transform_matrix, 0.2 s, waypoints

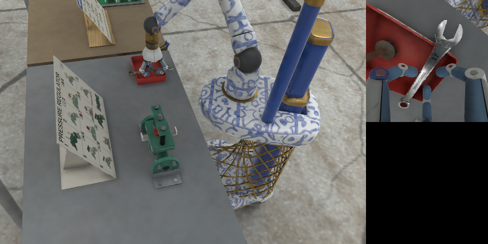R 468 -63 40, 1 1 -100, -41 91 0, 40, tips 0 -28 133, 24 14 133, -25 14 132. Base. Camera 221 1095 1063, 4 -65 -76, -99 -14 7
matrix: -0.911 -0.411 0.006 0.468 -0.411 0.912 0.007 -0.063 -0.008 0.004 -1.000 0.040; gripper: 0.040; thumb: 0.000 -0.028 0.133; index: 0.024 0.014 0.133; middle: -0.025 0.014 0.132
base: 0.000 0.000 0.000

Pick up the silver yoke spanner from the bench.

matrix: -0.912 -0.411 -0.005 0.469 -0.411 0.911 0.022 -0.064 -0.005 0.022 -1.000 0.040; index: 0.025 0.014 0.133; middle: -0.024 0.014 0.133
